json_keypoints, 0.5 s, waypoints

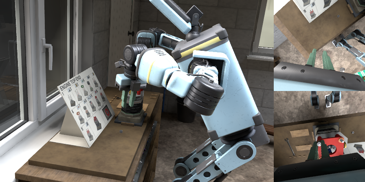R 379 -96 233, -1 -1 -100, -10 100 -1, 12. L 349 390 271, 12 -14 -98, -77 -64 0, 22. Base. Camera 128 1473 665, 16 -94 -29, -98 -19 7
{"right": {"points": [379.3, -95.0, 353.4, 380.1, -111.7, 233.5, 376.9, -80.0, 233.4]}, "left": {"points": [335.1, 406.6, 389.2, 333.4, 376.5, 271.1, 365.5, 403.5, 271.2]}, "base": [0.0, 0.0, 0.000]}

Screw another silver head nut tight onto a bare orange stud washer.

{"right": {"points": [378.9, -93.7, 353.4, 370.4, -100.5, 233.4, 387.3, -89.8, 233.3]}, "left": {"points": [335.0, 406.9, 388.8, 333.3, 376.8, 270.7, 365.4, 403.8, 270.8]}, "base": [0.0, 0.1, 0.000]}
